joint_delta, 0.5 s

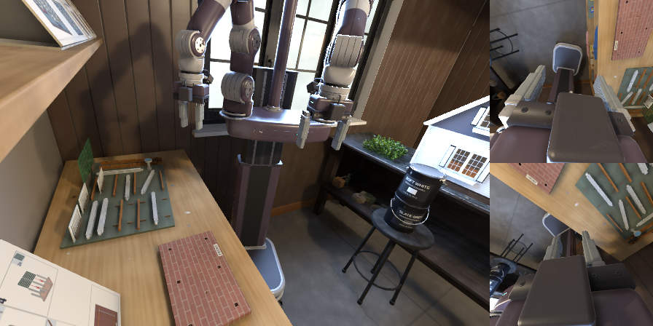R joints 41 -7 16 130 1 41 -19, 245 -348 1221, 1 1 -100, -39 -92 -1, 40. L joints -28 21 4 99 0 55 28, 414 0 1244, 0 0 -100, 0 -100 0, 94. Torso joints 895. Base. Camera 931 -300 1448, -87 17 -46, 14 98 11

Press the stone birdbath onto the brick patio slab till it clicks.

R747560523464492451487500 L500502502502499494501500 T503 B500500500
